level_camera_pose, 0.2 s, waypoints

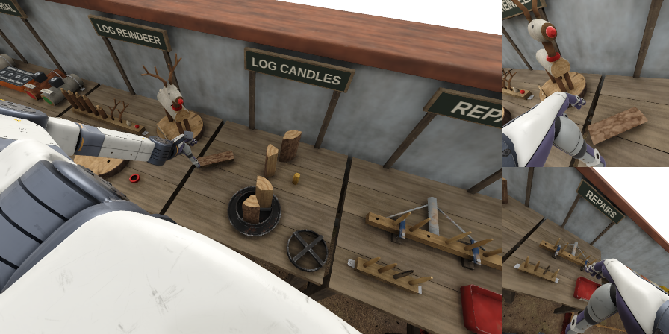R 464 472 -24, 0 100 0, 57 0 82, 96, tips 15 -12 123, 21 106 124, 4 106 125, -13 107 122, -28 104 102. L -219 703 560, 41 91 11, 27 0 -96, 96, tips 15 12 123, 23 -106 124, 6 -105 126, -10 -40 66, -22 -39 59. Base. Head 35 55. Camera 1602, 0 82 57, 100 0 0
R616618244500600500557500582096t500500500i500500500m500500500r500500500l500500500 L445676390541591511527500404096t500500500i500500500m500500500r500500500l500500500 B500500500 E500500

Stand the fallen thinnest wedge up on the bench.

L447679390541591511527500404079t500486501i500513501m500512499
